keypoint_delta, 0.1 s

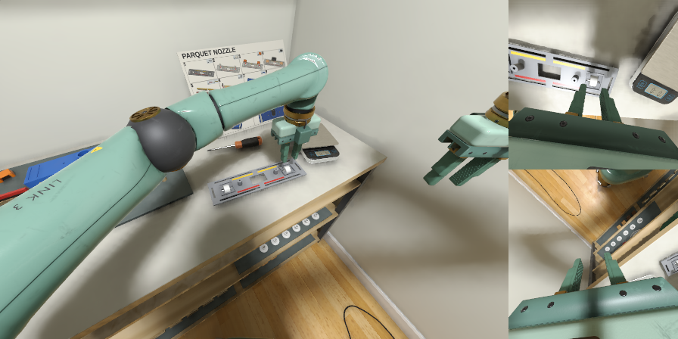R 371 250 213, 1 100 -1, -100 1 4, 40. L 102 331 367, 0 100 0, 93 0 37, 26. Base. Head 2 47. Camera 404, 0 73 69, 100 0 0

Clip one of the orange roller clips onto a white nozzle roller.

R500500500 L500500500 B499505500
